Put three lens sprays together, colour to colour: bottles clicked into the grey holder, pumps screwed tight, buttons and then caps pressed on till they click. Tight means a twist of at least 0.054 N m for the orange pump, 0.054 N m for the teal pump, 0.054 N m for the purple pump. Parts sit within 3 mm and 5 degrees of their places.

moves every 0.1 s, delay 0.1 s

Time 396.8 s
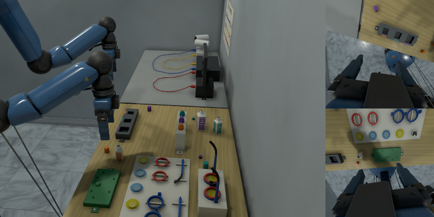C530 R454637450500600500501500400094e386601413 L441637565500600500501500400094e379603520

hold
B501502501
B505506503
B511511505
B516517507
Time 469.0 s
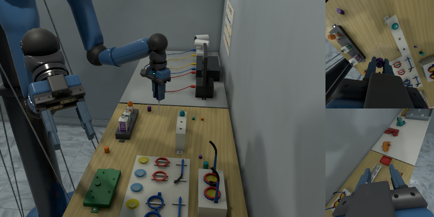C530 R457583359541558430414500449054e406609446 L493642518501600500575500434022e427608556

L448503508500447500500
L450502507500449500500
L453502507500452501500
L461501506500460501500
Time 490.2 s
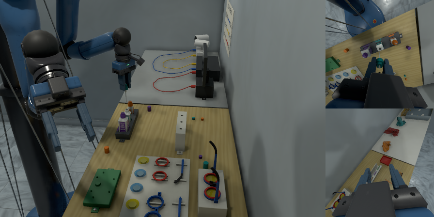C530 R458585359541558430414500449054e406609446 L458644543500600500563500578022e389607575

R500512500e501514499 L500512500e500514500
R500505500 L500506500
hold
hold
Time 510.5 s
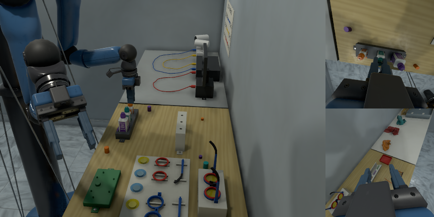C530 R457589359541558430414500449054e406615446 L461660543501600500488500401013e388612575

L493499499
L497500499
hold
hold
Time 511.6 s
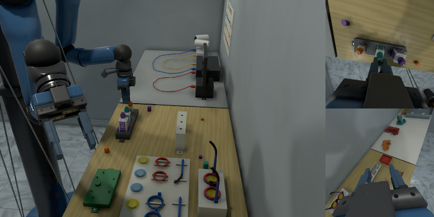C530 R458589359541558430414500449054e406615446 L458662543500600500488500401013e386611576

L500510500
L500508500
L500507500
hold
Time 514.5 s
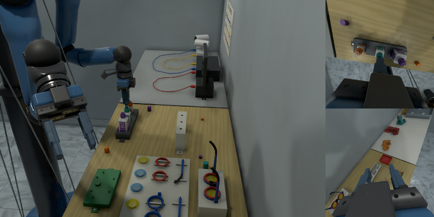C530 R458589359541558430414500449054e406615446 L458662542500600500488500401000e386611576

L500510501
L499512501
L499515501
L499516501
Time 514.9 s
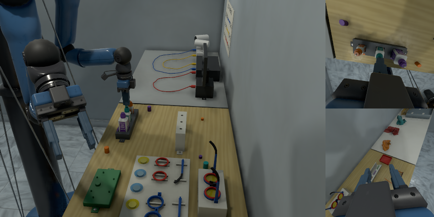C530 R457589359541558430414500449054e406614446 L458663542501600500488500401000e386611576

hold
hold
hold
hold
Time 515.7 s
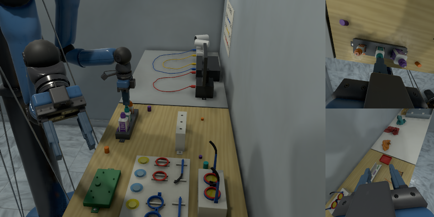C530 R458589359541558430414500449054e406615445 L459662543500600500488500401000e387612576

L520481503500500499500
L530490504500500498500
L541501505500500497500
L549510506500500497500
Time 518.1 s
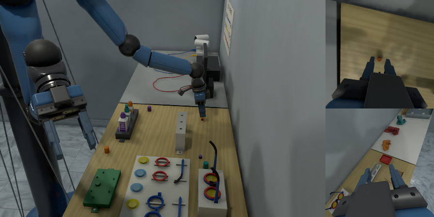C530 R458589359541558430414500449054e406615446 L550684555520598498489500401031e463599561

hold
L500508500
L500516500
L500516500
L500512500
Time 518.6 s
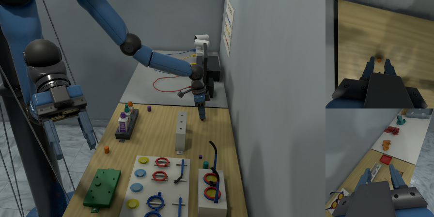C530 R458589359541558430414500449054e406615446 L550688554520598498489500401031e466598561

L500507500
hold
hold
L500499501500500500476
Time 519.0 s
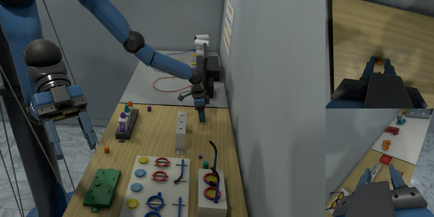C530 R458589359541558430414500449054e406615446 L550692554520598498489500401031e468595561

hold
L500500500
hold
hold
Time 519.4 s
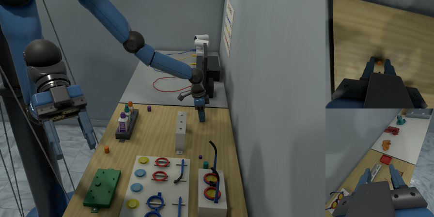C530 R458589359541558430414500449054e406615446 L550692555520598498489500401027e468595561

hold
hold
hold
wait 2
L498490500
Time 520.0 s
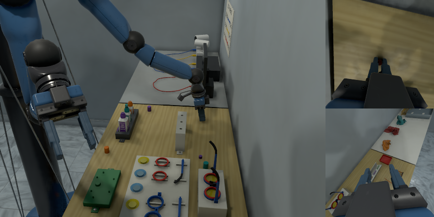C530 R458589359541558430414500449054e406615446 L550692555520598498489500401013e468595561

L494481501
L484476501
L474474502
L463476503
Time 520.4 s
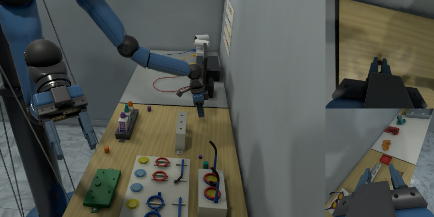C530 R458589359541558430414500449054e406615446 L545683555520598498489500401012e454605562

L455479503
L450484503
L449487503
L449489504
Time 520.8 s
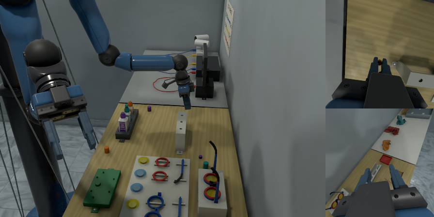C530 R458589359541558430414500449054e406615446 L526674556520598498489500401012e431613563

L448490504
L448491504
L448491504
L448491503
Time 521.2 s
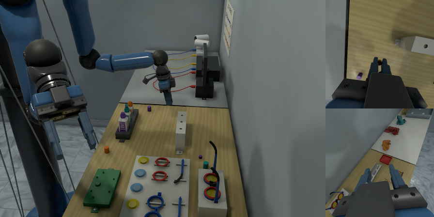C530 R458589359541558430414500449054e406615446 L503670558520598498489500401012e409616565

L448490503
L449490504
L449491504
L453492503
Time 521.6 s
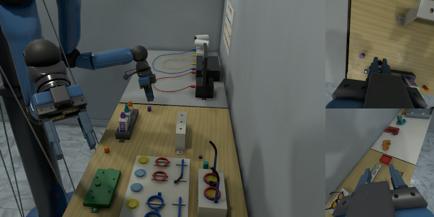C530 R458589359541558430414500449054e406615446 L480665560520598498489500401012e386612566

L459492503
L468494502
L477496502
L486497501
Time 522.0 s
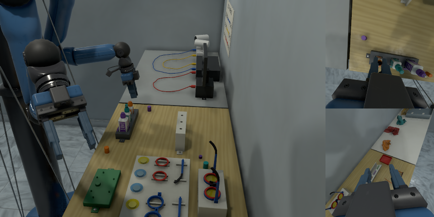C530 R457589359541558430414500449054e406615446 L464662561520598498489500401012e371606567

L493498501
L497500500
hold
L500500500
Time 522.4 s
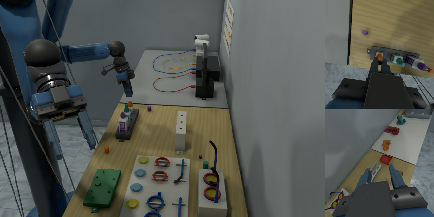C530 R458589359541558430414500449054e406615446 L461661561520598498489500401012e369605567

hold
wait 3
L500506500
L499511500
L499511500
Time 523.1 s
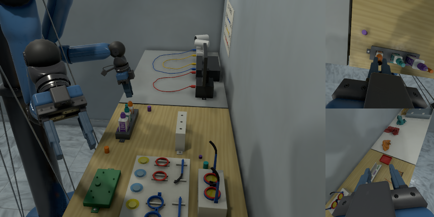C530 R458589359541558430414500449054e406615446 L461663561520598498489500401012e369605567

L500510500
L500509500
L500507500
L500504500
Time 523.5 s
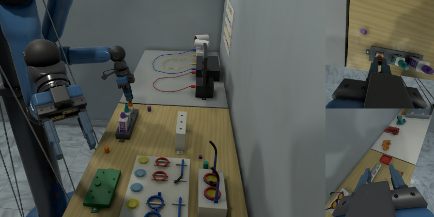C530 R458589359541558430414500449054e406615446 L461668561520598498489500401012e369605567

hold
hold
hold
L500503501500500500510
L499503501500500500508
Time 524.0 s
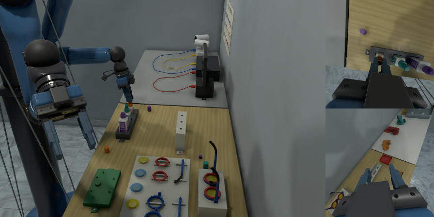C530 R458589359541558430414500449054e406615446 L461668561520598498489500401012e369605567

hold
hold
L500502500
hold
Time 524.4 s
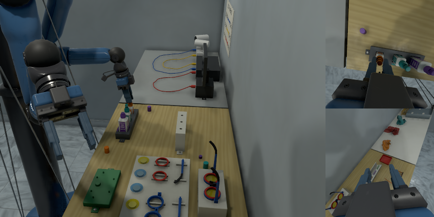C530 R458589359541558430414500449054e406615446 L461669561520598498489500401020e369605567

L500498500500500502500
L500496500501500505500
L500494500501500509500
L500492500501500511500
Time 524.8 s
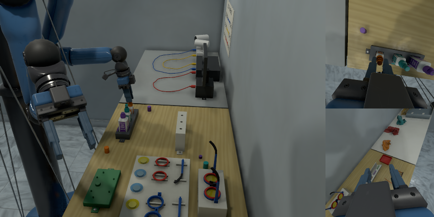C530 R457589359541558430414500449054e406615446 L460667561513599499489500401020e373607567

L500492500501500510500
L500494500501500508500
L500497500501500505500
hold
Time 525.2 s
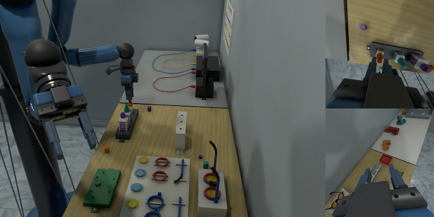C530 R458589359541558430414500449054e406615446 L461664561501600500489500401020e380610567

hold
hold
L500500500500500500479
hold
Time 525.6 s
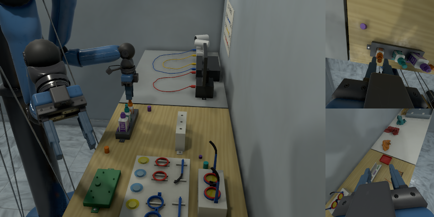C530 R458589359541558430414500449054e406615446 L460664561501600500489501401020e381610567

hold
hold
hold
hold
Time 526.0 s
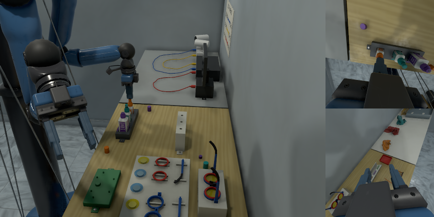C530 R458589359541558430414500449054e406615446 L461664561501600500489501401000e381610567

L500503500
L500508500
L500511500
L500514500
L499516501
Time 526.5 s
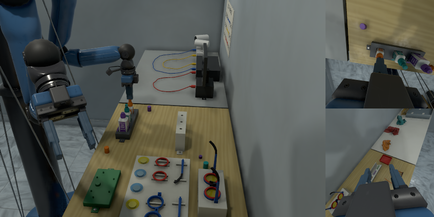C530 R457589359541558430414500449054e406614446 L461665561501600501489501401000e381610567

L500516501499500501500
hold
hold
L500507501
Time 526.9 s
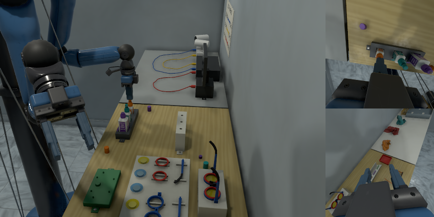C530 R457589359541558430414500449054e406615446 L460666561501600500489500401000e381610567

L500500501
L500494500
L500490500
L499491500
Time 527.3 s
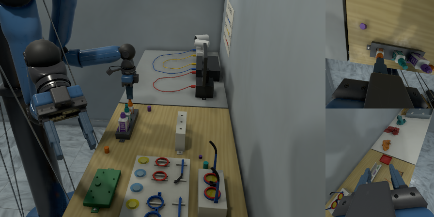C530 R458589359541558430414500449054e406615445 L461665561500600500489500401000e381611567

hold
hold
hold
hold
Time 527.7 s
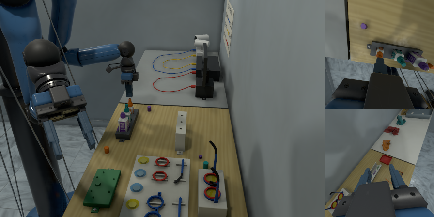C530 R457589359541558430414500449054e406615446 L460662561500600500489500401000e381610567

hold
hold
L500500500
hold
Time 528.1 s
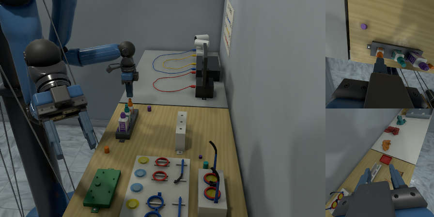C530 R458589359541558430414500449054e406615446 L461663561500600500489500401000e381610567

hold
hold
B500500501
B500500510
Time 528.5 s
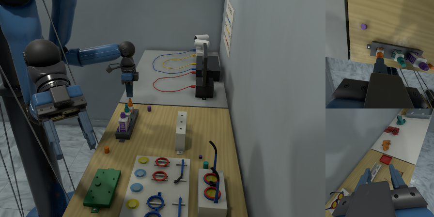C530 R458589359541558430414500449054e406615446 L461663561500600500489500401000e381610567

B500500526
B500500543
B501500556
B501500562
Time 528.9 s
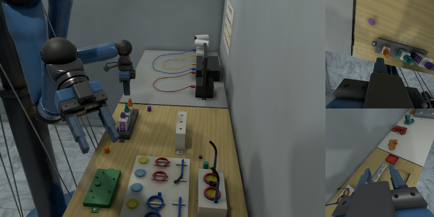C530 R472589366548558434419500441054e411615447 L456663568500600500498500400000e377610566

B500500561
B500500554
B500499542
B500499525
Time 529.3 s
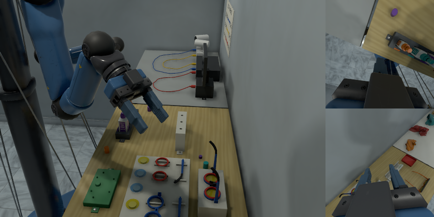C530 R497589385558558443431500428054e423615453 L445663580500600500516500401000e368610564

hold
hold
hold
hold
